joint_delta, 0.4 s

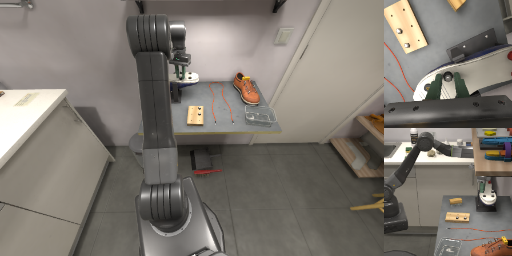R joints 17 48 47 0 86 -157, 653 -251 171, -1 0 -100, 65 76 0, 25. Torso joints 409. Camera -95 -29 608, 61 -24 -75, -36 -93 0

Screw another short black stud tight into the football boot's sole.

R500498504500494498475
